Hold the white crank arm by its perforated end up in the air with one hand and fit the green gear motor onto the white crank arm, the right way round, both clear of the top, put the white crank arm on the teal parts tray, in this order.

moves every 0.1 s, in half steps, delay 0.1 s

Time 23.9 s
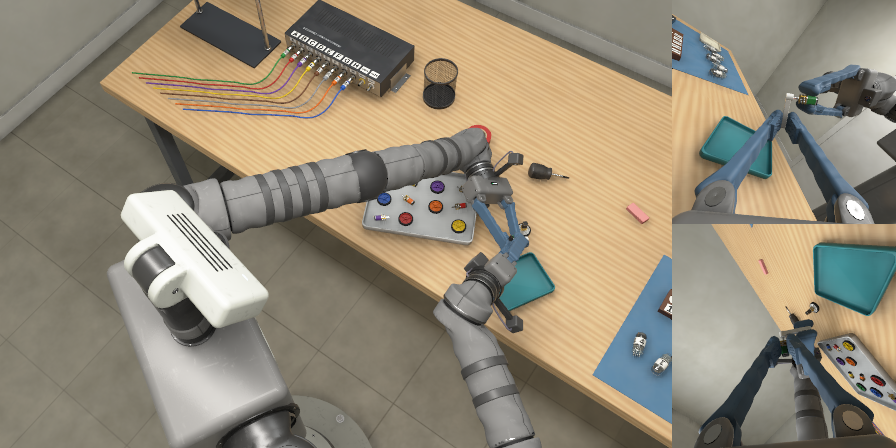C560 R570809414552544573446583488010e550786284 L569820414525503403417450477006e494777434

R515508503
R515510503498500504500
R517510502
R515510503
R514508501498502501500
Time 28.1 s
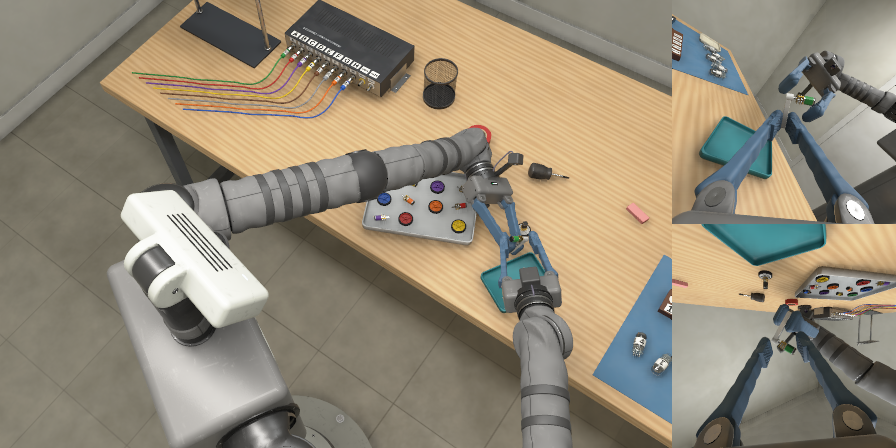C560 R570810416499533595400509496044e550782273 L569820414525503403416450477006e494777434

R498496504521492548500
R500496503521492548500
R500496503521492548505
R500498503521494548500
R500498503521494548500e467574529
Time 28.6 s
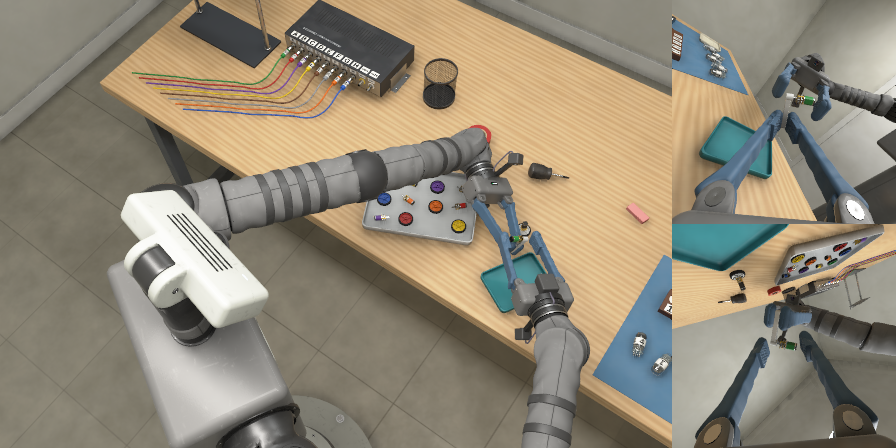C560 R570809417485517598404476490049e544799277 L569820414525503403416450477006e494777434

R500498503519494546500e462578536
R501498502518494542503e461572537
R501498502515494534500e467558532
R501498502510496522500e478538523
hold
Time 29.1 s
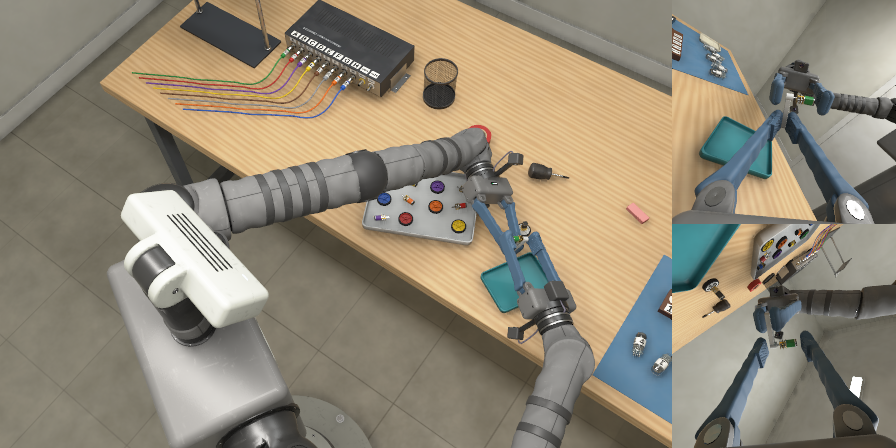C560 R570809417479500598414452482052e538812283 L569820414525503403416450477006e494777434

R500498500502500506500
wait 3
R500500500500500500460
R500502500500500500460
R500500500500500500460
hold
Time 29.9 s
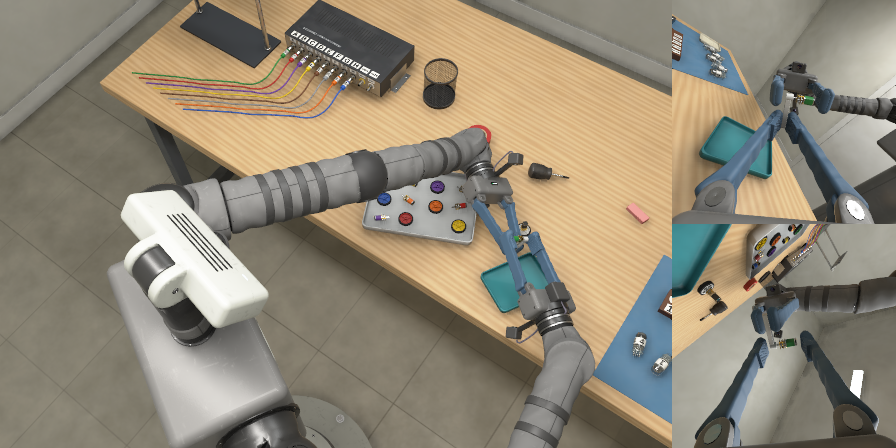C560 R570809417479499598416450481052e537813284 L569820414525503403416450477006e494777434

R500500500500500500460
R500500500502500499462
hold
hold
hold
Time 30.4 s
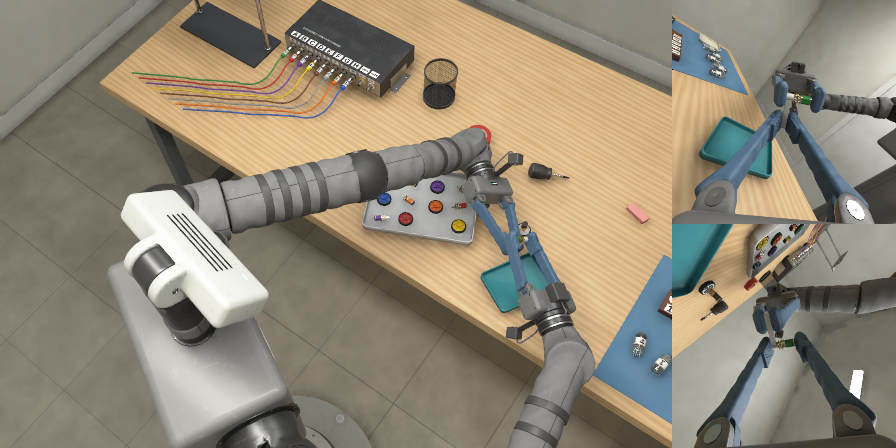C560 R570809417479499598415450481034e537813284 L569820414525503403416451477006e494777434

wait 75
R497498500500500500516
hold
hold
hold
hold
hold
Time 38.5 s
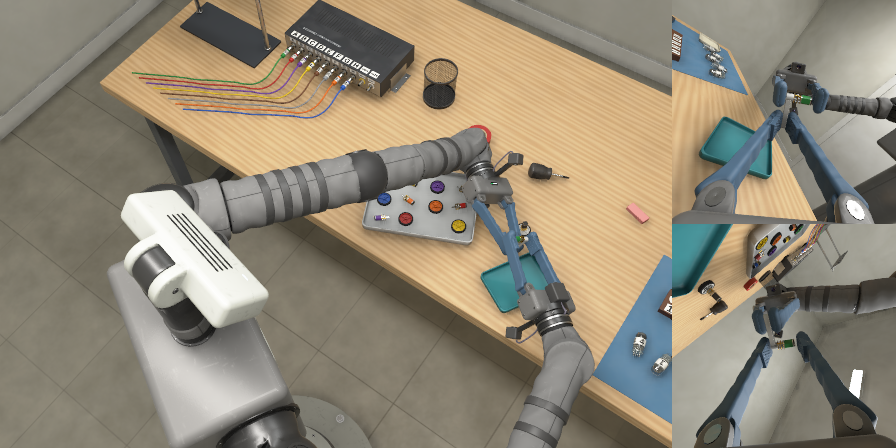C560 R570809417479499598415450481051e537813284 L569820414525503403416450477006e494777434

R502500499497500497500
R501500492495500491500e499500493
R501498486494502479500e497500484
R499498480489504468500
R498498478487506459496
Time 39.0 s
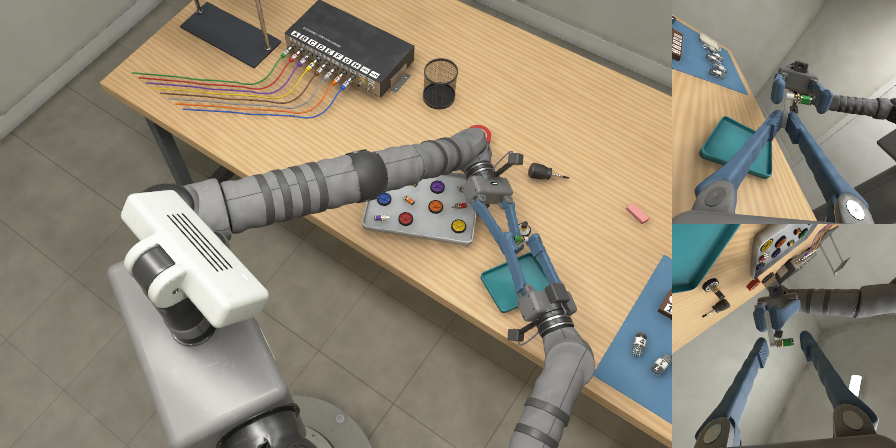C560 R570809415480504598411458484051e537813282 L569820414525503403416450477006e494777434

R498498481486508455500
R497500487485508453492
R498500491485508453500
R497498493484508451497
R497498493484508451500
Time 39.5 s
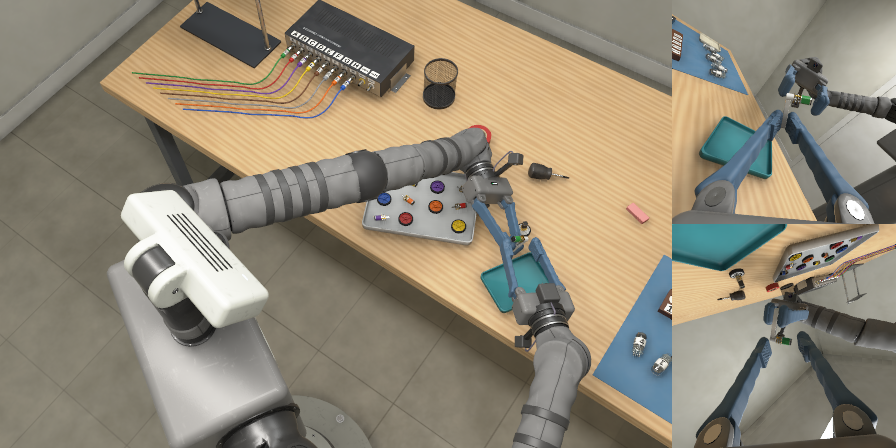C560 R570809412490519598401489492040e539806274 L569820414525503403416450477006e494777434

R495498494485508453497
R498498494485508453500
R496496495485508453497
R496498495484508451500
R496498498484506451497
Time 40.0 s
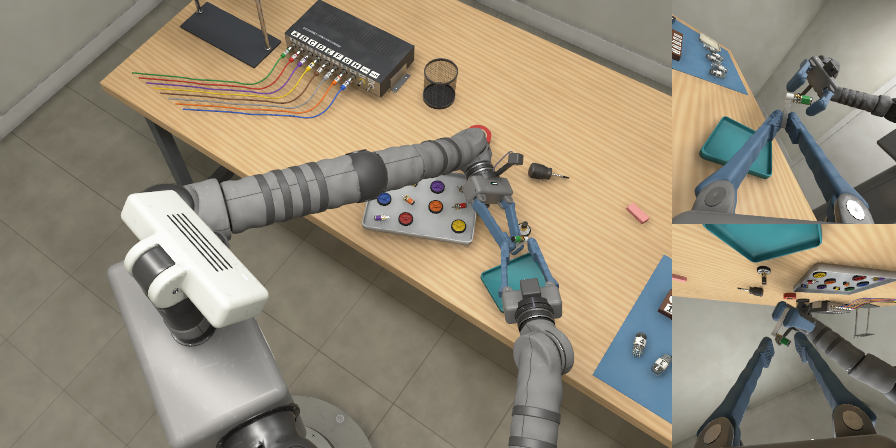C560 R569808411504531595403523497034e543798269 L569820414525503403416450477006e494777434

R496498498484508451500
R497496500485508453497
R497496500485508453500
R497496500485508453497
R498496501484508451500
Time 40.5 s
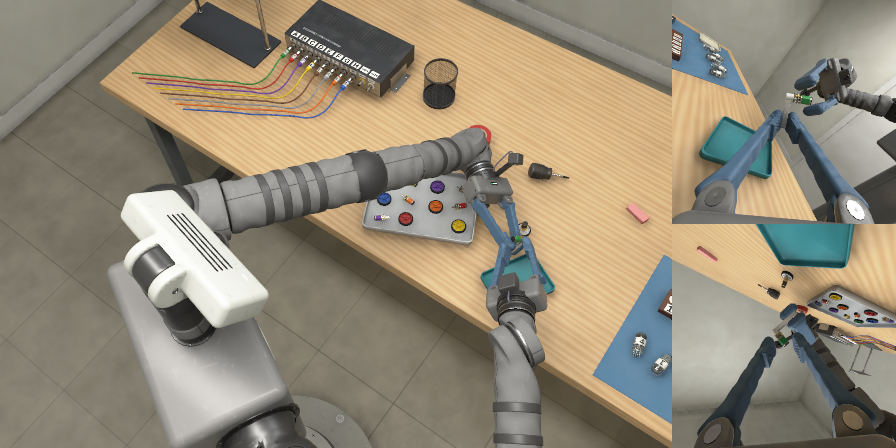C560 R568808411519536591414551498025e543798270 L569820414525503403416450477006e494777434

R497496503485508453497
R497496503485508453500
R497496503485510453500
R495496509486508455500
R491496515487508459500
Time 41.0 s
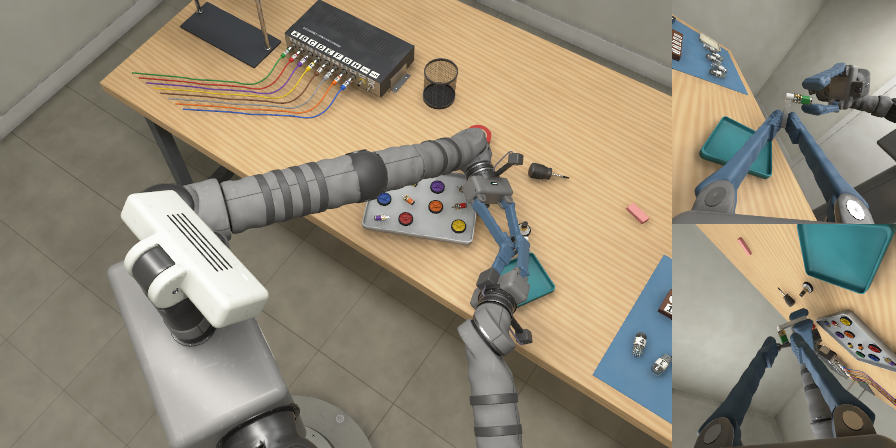C560 R567807412539536585439579494022e541804275 L569820414525503403416450477006e494777434

R493496516490506469500
R493496513492504478500
hold
hold
hold
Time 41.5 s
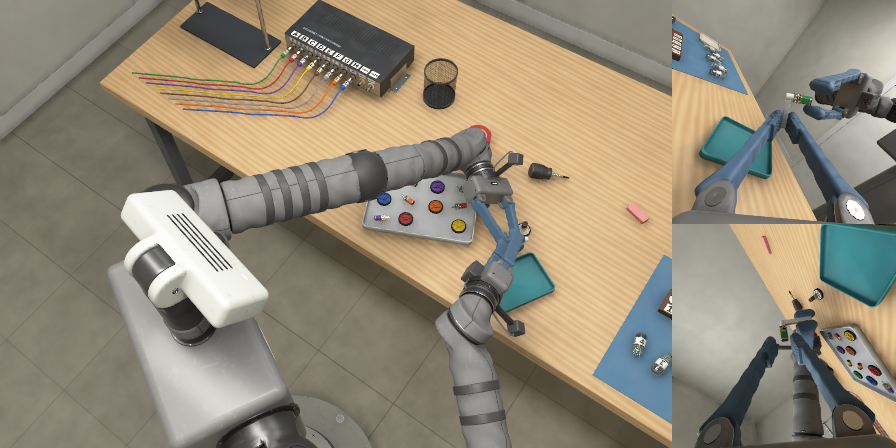C560 R566807414546534582452587492022e540807280 L569820414525503403416450477006e494777434

hold
R503504507
R507506512
R510508518500498503500
R510508518
R507506512
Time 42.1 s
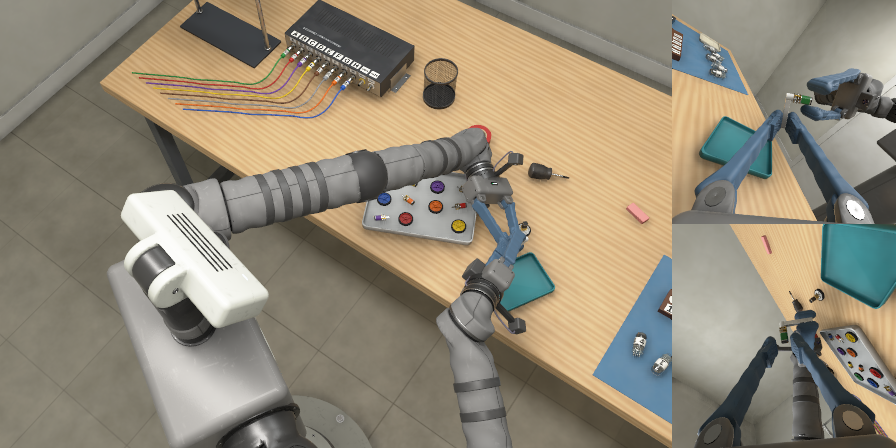C560 R567807416546534582451587491022e541807282 L569820414525503403416450477006e494777434

hold
hold
hold
R500500500500500500479
hold
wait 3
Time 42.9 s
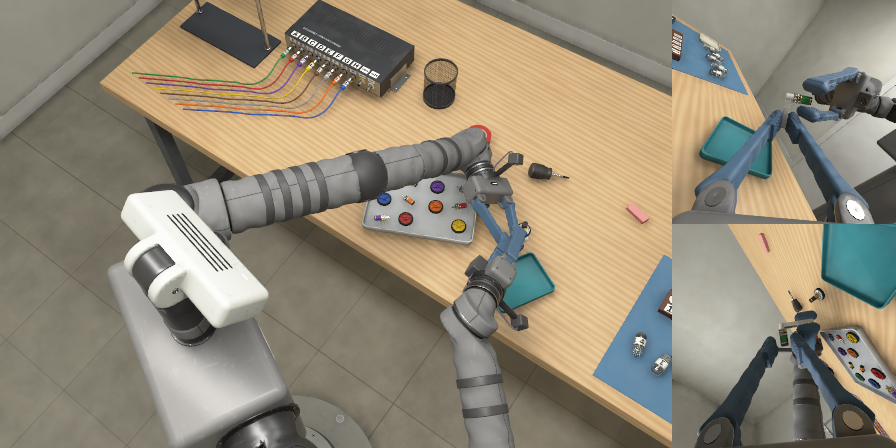C560 R568808417545534582451587491012e541807282 L569820414525503403416450477006e494777434

hold
hold
hold
R499498498
R497498500
hold
R497498500
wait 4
R500500500 L500500500500500500518
hold
hold
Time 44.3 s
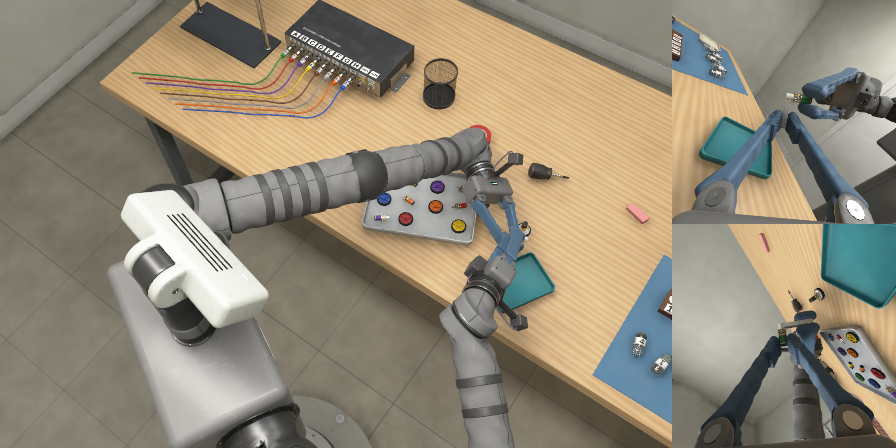C560 R567808417545534582451587491010e541807282 L569820414525503403416450477009e494777434

hold
L500500503
L497500513
L493500526e490518516
L490498544
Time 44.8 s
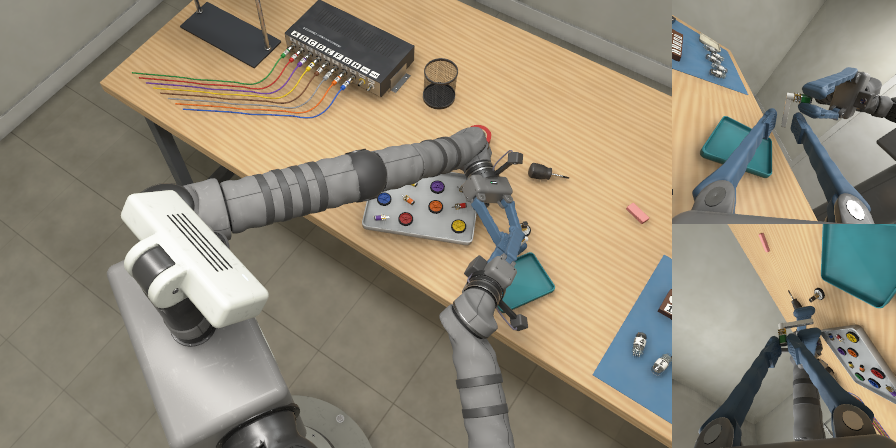C560 R567808417545534582451587491010e541807282 L569820415525503403416450477024e493778436

R503502500 L484498557
R506506498498500507500 L481494565504494502500
R510512497495500517500 L479492563511488504500
R515522493494500531500 L479486556519480505500
R519530492492500540500 L476484550526476507500
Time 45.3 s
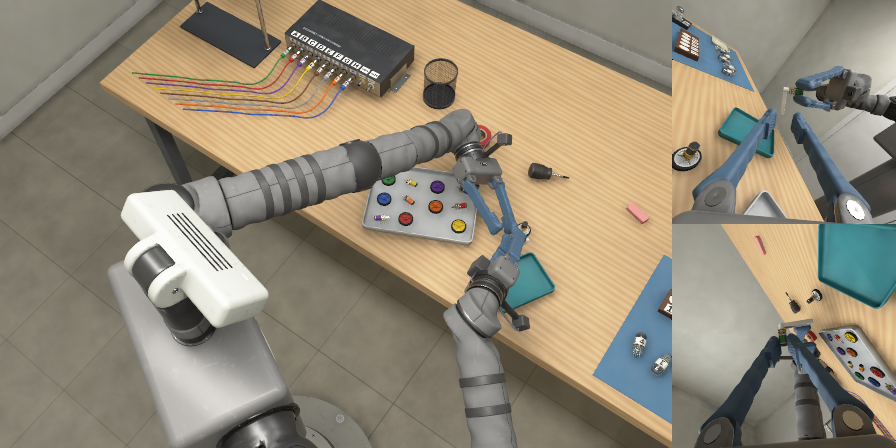C560 R569810417543539582444582490010e542805282 L565819428530508405419450470024e493773439

R522534492491500546500 L474482550532474508500
R524534491489500547500 L472480548533474506500
R525534490488500549500 L474480547533474506500
R524534488489500550500 L474480547532472508500
R522534490489498550500 L475480549532472508500
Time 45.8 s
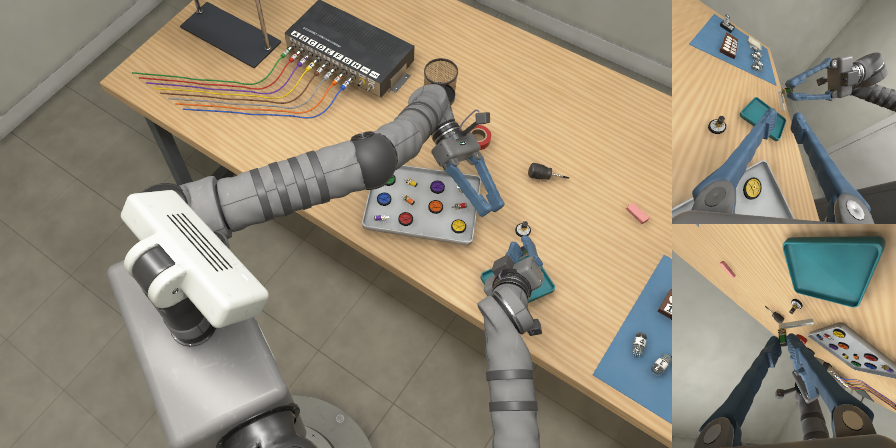C560 R574817415526557578420558485010e546796283 L560815438548530417430456444024e499754426

R521534491489500550500 L475478549532472508500
R519532492488500549500 L479482540528478506500
R516532492489500547500 L484486531521484506500e504474463
R515534493491500546500 L490492519513490503500
R515538493491500543500
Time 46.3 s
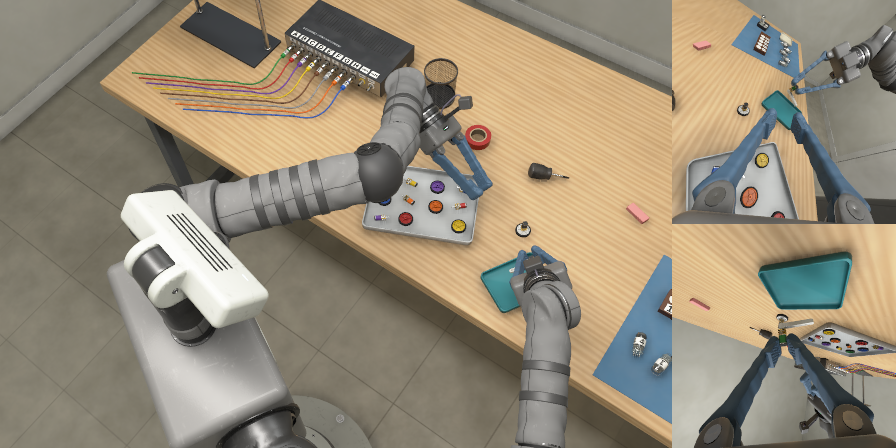C560 R578824413504568573405526481010e549791287 L555812446558546433442465426024e500747416

R513548494493500539500
R509558495494500533500
R503556497493500526500
R499544498495500519500
R499526498
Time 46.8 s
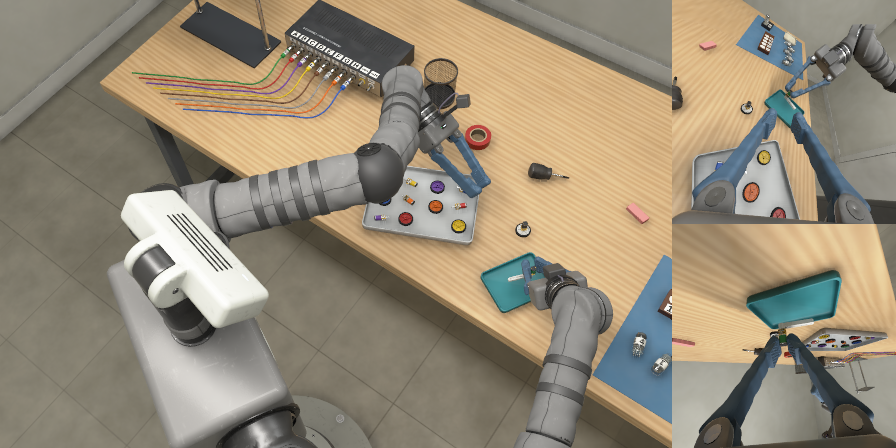C560 R579835412487571570402502480010e548793293 L555812446558546433443466426024e500747415

hold
R500504500
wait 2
R500504500
R500508500498500501500
R500512500497500500500
